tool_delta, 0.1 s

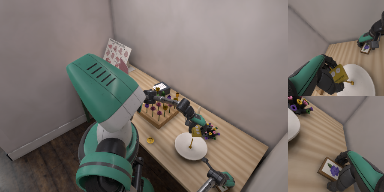R 431 1012 432, 0 100 1, 93 -1 37, 70, tips 15 3 124, 21 87 125, 4 89 125, -12 91 122, -27 82 111. L 310 819 647, 1 100 1, -100 1 9, 51, tips 17 -12 124, 21 -78 125, 4 -78 126, -12 -78 121, -28 -90 109. Base. Camera 1026, 0 64 77, 100 1 0

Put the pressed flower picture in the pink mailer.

R500500500500500500491t500505500i500494500m500495500r500496500l499504498 L500500500500500500485t499483498i500508499m499505499r500502500l500500500 B500500500
